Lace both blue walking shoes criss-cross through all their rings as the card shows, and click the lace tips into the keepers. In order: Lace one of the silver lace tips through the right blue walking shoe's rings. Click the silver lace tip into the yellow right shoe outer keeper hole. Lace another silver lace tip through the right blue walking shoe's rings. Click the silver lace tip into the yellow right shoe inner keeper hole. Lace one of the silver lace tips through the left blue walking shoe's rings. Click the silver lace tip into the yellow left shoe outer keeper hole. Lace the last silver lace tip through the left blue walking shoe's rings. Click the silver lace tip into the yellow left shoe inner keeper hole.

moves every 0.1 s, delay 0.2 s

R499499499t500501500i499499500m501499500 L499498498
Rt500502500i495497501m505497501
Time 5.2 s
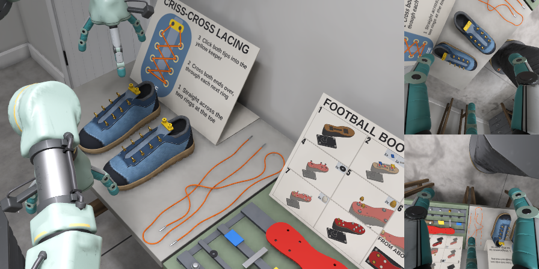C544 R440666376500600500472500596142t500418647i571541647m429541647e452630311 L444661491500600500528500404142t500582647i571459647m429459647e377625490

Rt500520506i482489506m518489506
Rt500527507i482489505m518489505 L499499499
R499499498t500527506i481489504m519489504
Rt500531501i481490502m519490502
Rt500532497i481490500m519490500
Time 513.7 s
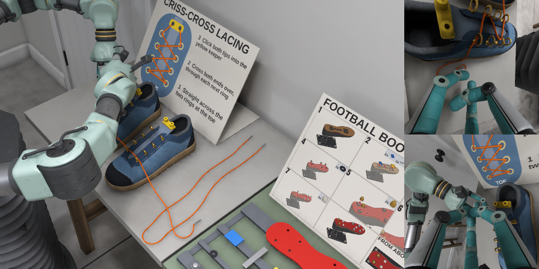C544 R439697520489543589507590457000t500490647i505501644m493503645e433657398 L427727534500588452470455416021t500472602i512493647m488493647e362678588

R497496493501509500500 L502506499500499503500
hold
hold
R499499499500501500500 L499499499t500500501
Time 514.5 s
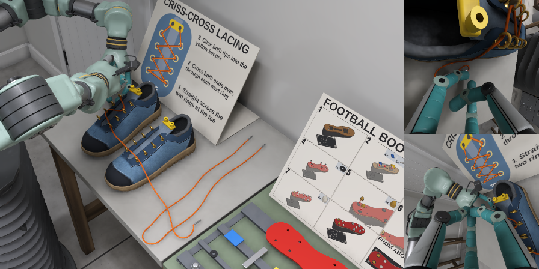C544 R436695517510542590495591458000t500490647i505501644m493503645e420631406 L429734535488586451480450416021t500472602i512493647m488493647e368679585

Lt500500499
hold
R500498499 Lt500500499
hold
Lt500500501
R499499499
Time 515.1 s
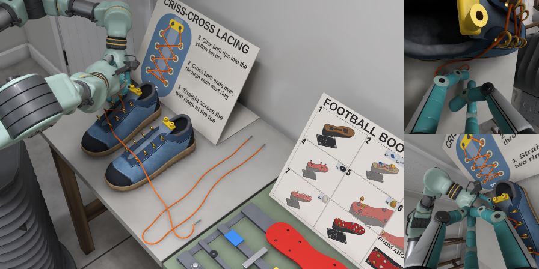C544 R436695517510542590495591458000t500490647i505501644m493503645e420631406 L428734535489586451480450416021t500472601i512493647m488493647e368679585

hold
hold
Rt500497500i506506503m495504502
Lt500500499
hold
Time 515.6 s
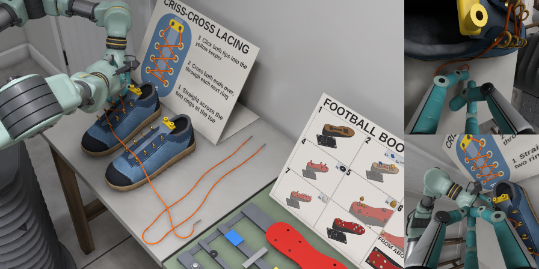C544 R436695517510542590495591458000t500490647i505501644m493503645e420631406 L428734535489586451480450416021t500472602i512493647m488493647e368679585

Lt500500499
hold
Ri501500500 Lt500500501
hold
hold
Lt500500501
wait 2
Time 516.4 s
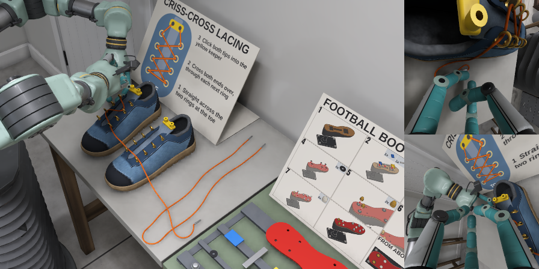C544 R436695517510542590495591458011t500487647i512507647m488507647e420631406 L428734535489586451480450416021t500472602i512493647m488493647e368679585

Lt500500499
Lt500500498
hold
L499500498
L499504496t500500501
L498508493
L498512490t500500502
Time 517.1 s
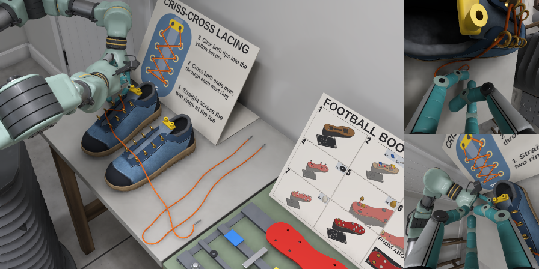C544 R436695517510542590495591458011t500487647i512507647m488507647e420631406 L428734535489586451480450416021t500472601i512493647m488493647e368679585

L498513490501500500500
L498513491
L498511493t500500498
L499509496
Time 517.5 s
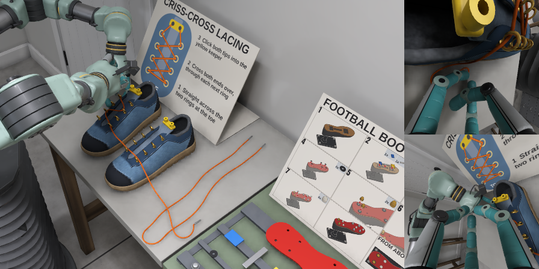C544 R436695517510542590495591458011t500487647i512507647m488507647e420631406 L428737532488587451480450416021t500472603i512493647m488493647e368682585

L499505498
L500503499
L500501500t500500501
L502499502m501500499
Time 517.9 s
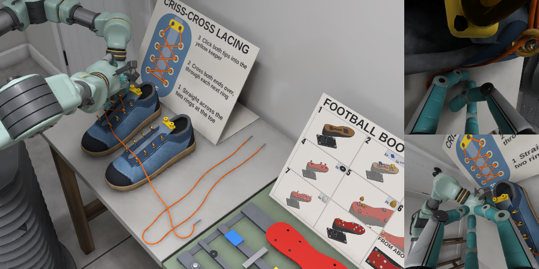C544 R436695517510542590495591458011t500487647i512507647m488507647e420631406 L428741531488587452480450416021t500472601i512493647m488493647e369683584

L502499504500499500500t500500502m501499499
L501499505500497500500t500500501m501498499
L498499506500493500500m500499500
L496499506500489500500t500500498
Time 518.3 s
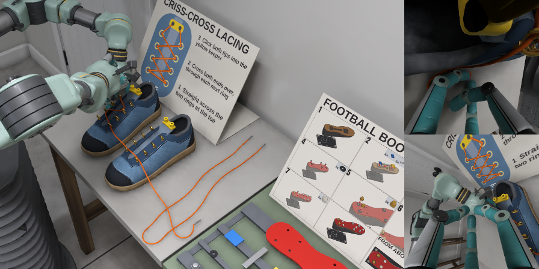C544 R436695517510542590495591458011t500487647i512507647m488507647e420631406 L428741532488587452480450416021t500472602i512494647m488494647e369684584

L494499506500487500500i500499500
L492499505500485500500i500498500m499501501
L492498505500485500500i500497500m498501501
L492497504500486500500i500496501m497500502
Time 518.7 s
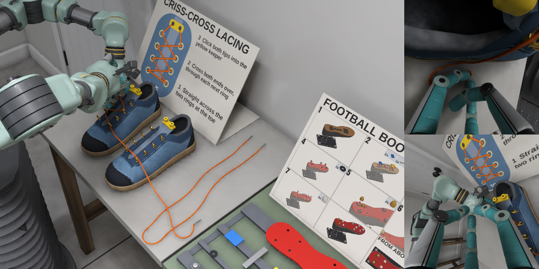C544 R436695517510542590495591458011t500487647i512507647m488507647e420631406 L428742534493587451489450414020t500472601i512494647m489493646e365684587

L494494503500489500500t500500501
L496490501500493500500t500500502i501497501m500499500
L500485501i501500500
Re502503501 L503480502i500502500m502500499e503488498
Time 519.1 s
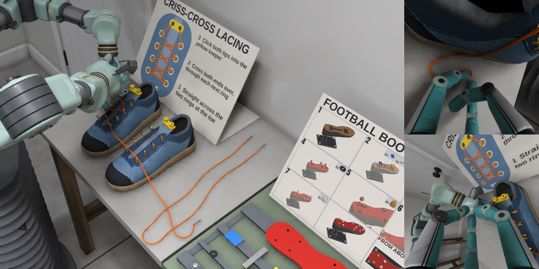C544 R436695517510542590495591458011t500487647i512507647m488507647e420631406 L426741536501587450501450413022t500472601i511492647m487494647e359685590

Re504506498 L505479504
L505480504i500502500
L504485503
hold
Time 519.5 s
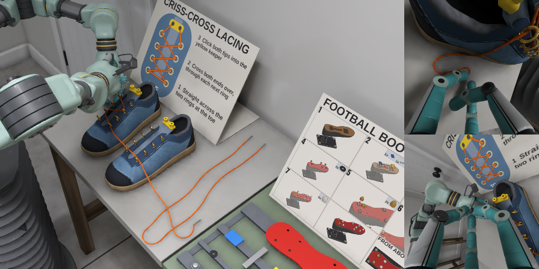C544 R436695517510542590495591458011t500487647i512507647m488507647e420631406 L426737537503587450505450414022t500472602i512492647m488493647e359682590

hold
hold
hold
L499498500501502500500
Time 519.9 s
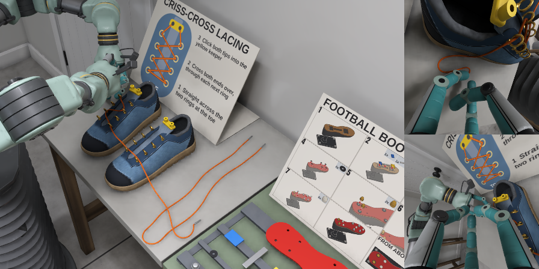C544 R436695517510542590495591458011t500487647i512507647m488507647e420632406 L428733538503587450505450413021t500472603i512493647m488493647e359680590

L498499503502505500500
L496499507503510500500
L495499510504514500500t500500499
L494499512505517499500t500500498
L494499512505518499500t500500499
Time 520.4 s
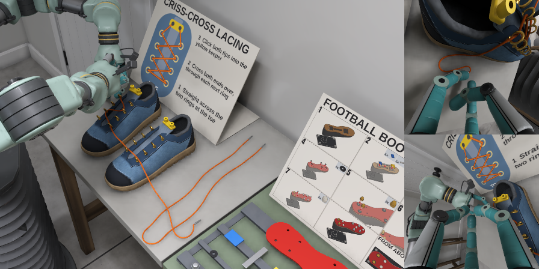C544 R436695517510542590495591458011t500487647i512507647m488507647e420632406 L427733539500587451501451413021t500472603i512493647m488493647e360680589

L494499510505515499500
L495499507503511500500t500500501
L497499504502506500500
Lt500500501
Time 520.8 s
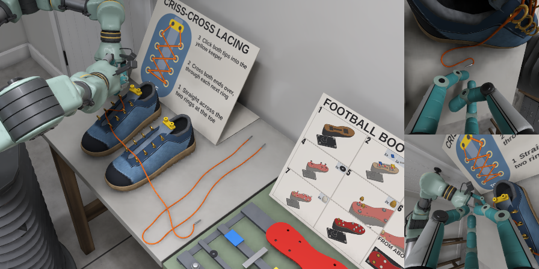C544 R436695517510542590495591458011t500487647i512507647m488507647e420632406 L425733543492590457483456412021t500472601i512493647m488493647e362677588

hold
L499498499
Lt500500499
Lt500500498
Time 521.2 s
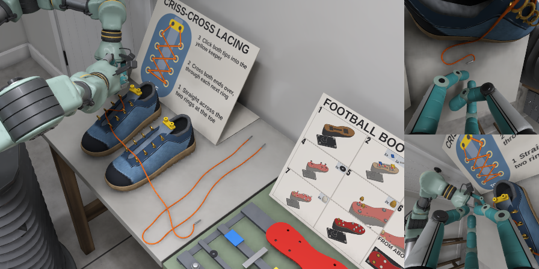C544 R436695517510542590495591458011t500487647i512507647m488507647e420632406 L425733545490590459479457412021t500472602i512493647m488493647e363676588

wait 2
L501502497500503500500t500500501
L503505494501506500500
L505510490501510500500t500500502
L507512487501512500500
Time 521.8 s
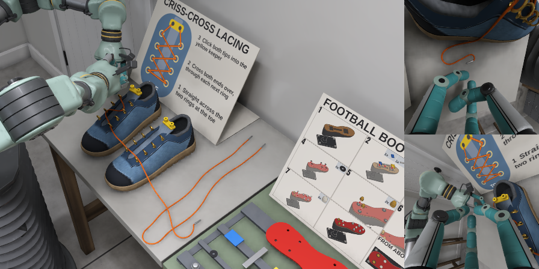C544 R436695517510542590495591458011t500487647i512507647m488507647e420632406 L425733545490590459478457412021t500472601i512493647m488493647e363676588

L507513487500512500500
L506512488500511500500t500500498
L503510492
L501507495
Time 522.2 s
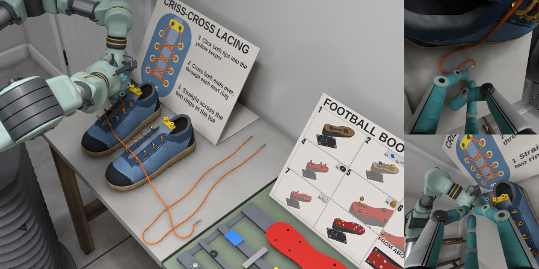C544 R436695517510542590495591458011t500487647i512507647m488507647e420632406 L427737541485591461468458415021t500472603i512493647m488493647e368677584

L500506497
L499505497t500500501
L499504498
L499502498t500500502
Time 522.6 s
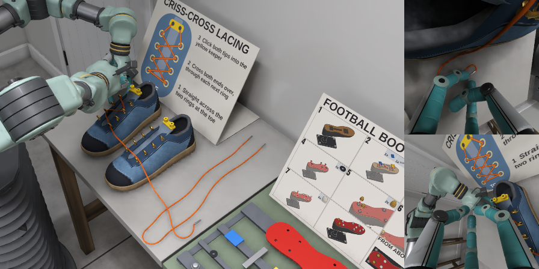C544 R436695517510542590495591458011t500487647i512507647m488507647e420632406 L428740540482591462463458417021t500472601i512493647m488493647e371679583

Lt500500501
Li500499500m500499500
L499501499500501500500
Lt500500498i500498500m499498500
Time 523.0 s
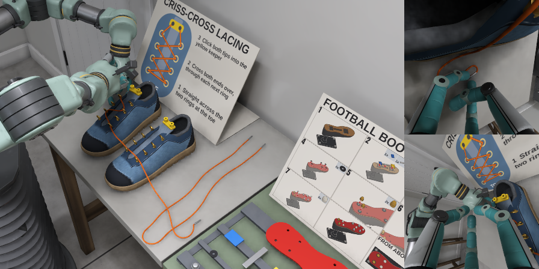C544 R436695517510542590495591458011t500487647i512507647m488507647e420632406 L428742539483591462463458417021t500472602i512494647m488494647e371679583

Li501498500m499497500
Li501497501
Lm499496502
L498501498
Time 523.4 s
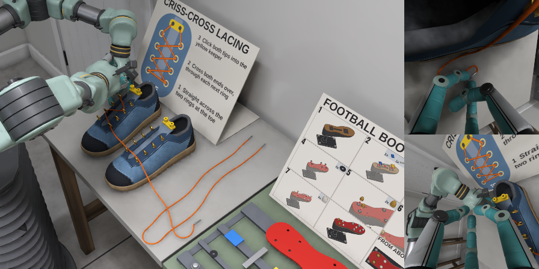C544 R436695517510542590495591458011t500487647i512507647m488507647e420632406 L428742539482591462462458418021t500472600i511494646m488493646e371680583

hold
Lt500500502i501500501m499500501
hold
Lm498501501
Li501499502m497500502
Lt500500498i502498502m497498502
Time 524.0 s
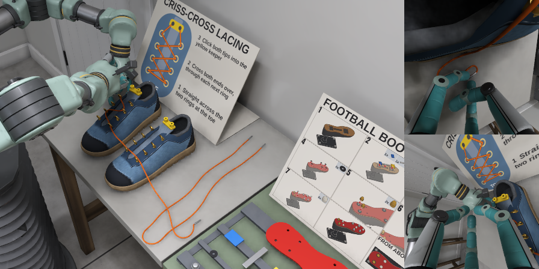C544 R436695517510542590495591458011t500487647i512507647m488507647e420632406 L428742539483591462462458418020t500472602i511494646m489494646e371680583

Li491504498m508504498
Li488506495m512505495
Li489505496m511505496
Li492503497m508503497
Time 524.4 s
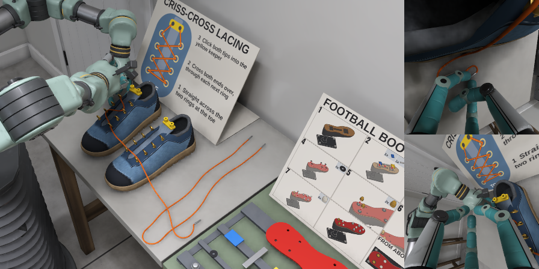C544 R436695517510542590495591458011t500487647i512507647m488507647e420632406 L428742539483591462462458418014t500472601i507496646m492496646e371680583

Lt500500501i493501497
Lm507501497
Lt500500502
hold
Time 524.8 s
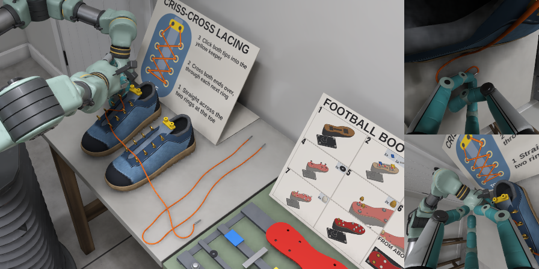C544 R436695517510542590495591458011t500487647i512507647m488507647e420632406 L428742539482591462462458418010t500472601i505499645m495499645e371680583

hold
Lt500500498
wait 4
Lt500500501i497499497m505499496
Li497497497m505498496
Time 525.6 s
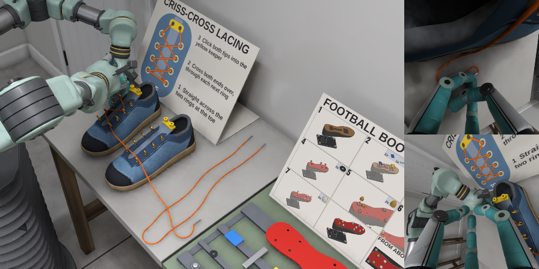C544 R436695517510542590495591458011t500487647i512507647m488507647e420632406 L428742539482591462462458418010t500472600i505499645m495499645e371680583

Lt500500502i497496497m506497496
Li494497495m509498494
Li491500494m511501493
Lt500500498i487504493m513504492
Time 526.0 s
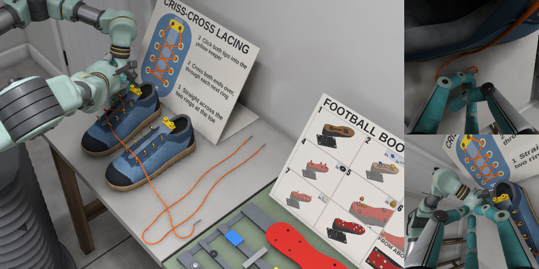C544 R436695517510542590495591458011t500487647i512507647m488507647e420632406 L428742539482591462462458418011t500472601i505497644m495497644e371680583

hold
Li494504499m503504499
Li492505498m506505498
Li490505497m509506497
